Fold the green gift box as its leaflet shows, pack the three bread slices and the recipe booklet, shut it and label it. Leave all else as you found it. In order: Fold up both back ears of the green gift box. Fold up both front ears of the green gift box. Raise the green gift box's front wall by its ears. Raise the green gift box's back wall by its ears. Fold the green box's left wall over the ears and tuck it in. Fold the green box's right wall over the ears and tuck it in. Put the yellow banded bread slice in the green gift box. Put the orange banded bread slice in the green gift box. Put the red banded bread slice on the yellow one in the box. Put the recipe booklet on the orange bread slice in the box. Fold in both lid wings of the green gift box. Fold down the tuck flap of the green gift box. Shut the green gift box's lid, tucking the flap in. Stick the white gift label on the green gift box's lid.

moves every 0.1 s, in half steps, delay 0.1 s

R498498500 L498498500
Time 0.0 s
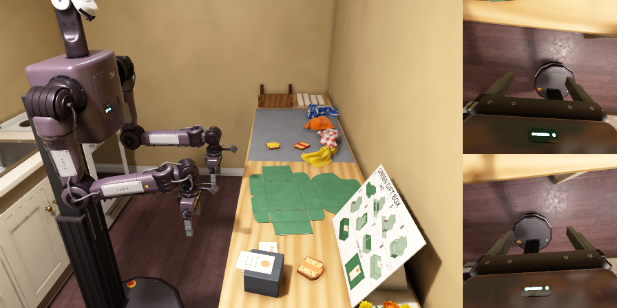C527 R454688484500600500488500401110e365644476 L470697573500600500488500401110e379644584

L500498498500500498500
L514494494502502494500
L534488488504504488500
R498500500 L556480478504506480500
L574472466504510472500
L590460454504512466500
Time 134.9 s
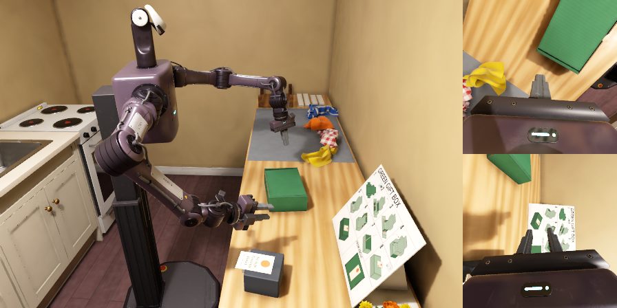C527 R521672478584532543534406504030e422588430 L553672609519598491409514461000e478601655

L498500502
R500500502
R504500504
R504498504
hold
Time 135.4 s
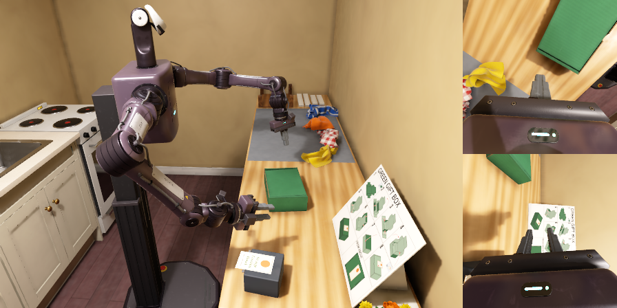C527 R522672478584532543534406504030e423588430 L554673609518598491409514461000e478601655

R498498502
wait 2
B500500497
B498502486
B496504470
B495506454
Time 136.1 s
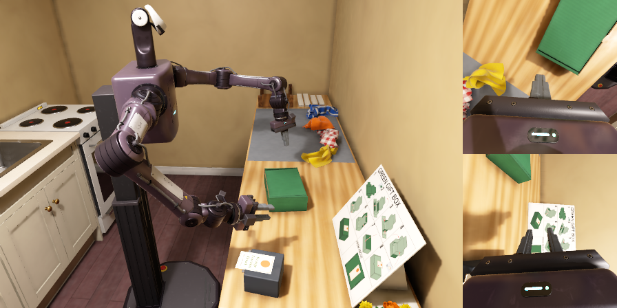C527 R521673476585532542534406504030e421588430 L554673607518598490408513463000e480601654

B494507442
B493508435
B493508434
B493508437
B494507444
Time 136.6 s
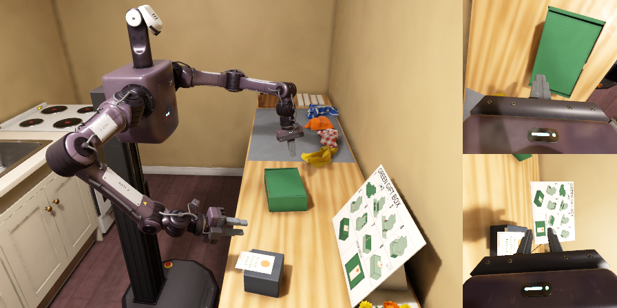C527 R496672456592532522534406496030e388588432 L557672576516598487402514484000e495601638

B495506455
B496504469
B498502486
hold
hold
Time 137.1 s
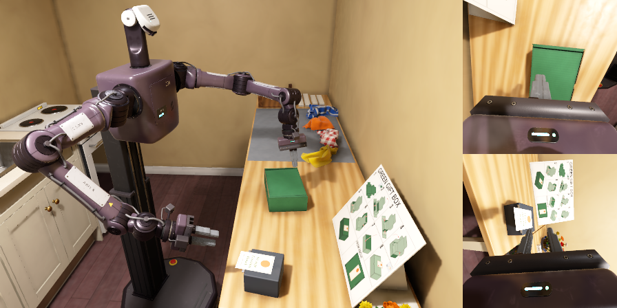C527 R477672446594532508533406491030e367588438 L555673556514598485401514498000e503601626

hold
hold
hold
hold
hold
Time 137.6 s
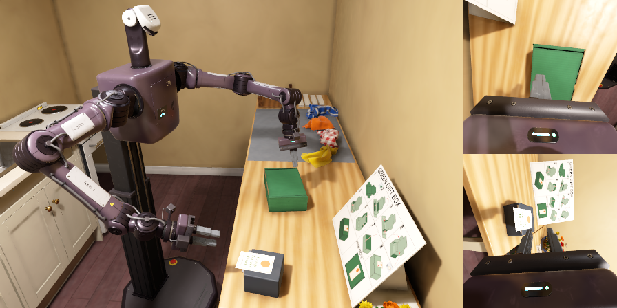C527 R478672446594532509533406491030e368588438 L556673556514598485401514498000e503601626

hold
hold
R510530502500500498500
R522562502498500494500
R528574504498500494500e586562488
